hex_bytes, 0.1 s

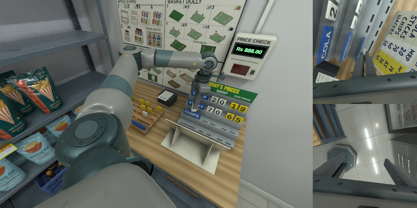R 550 290 -197, 0 100 0, 54 0 -84, 128. L 221 464 522, 0 100 0, -3 0 -100, 5. Base. Head 57 41. Camera 641, 0 65 76, 100 0 0

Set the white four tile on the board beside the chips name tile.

80080080080080080000088980B8097FE8028E3FFF800800800800800
